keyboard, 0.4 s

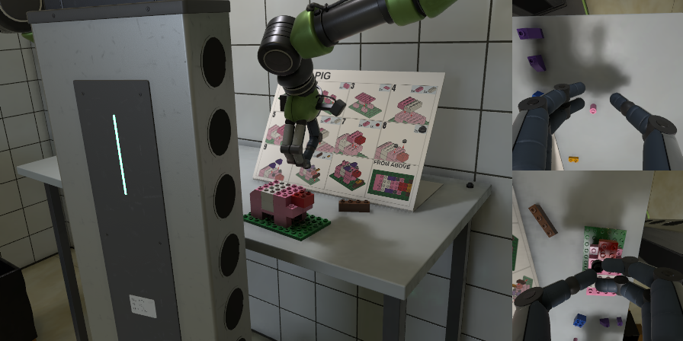R 77 274 860, -1 100 -4, -53 -4 -84, 1, tips 0 -9 129, 12 13 132, -12 4 128. L -226 302 1100, 0 100 0, -71 0 71, 32, tips 0 25 146, 12 -24 147, -12 -24 147. Base. Camera 1138, -2 31 95, 100 6 0

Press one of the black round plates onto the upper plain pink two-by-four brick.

R> a7 f25 w8 q2 x1 index 0 -1 -1
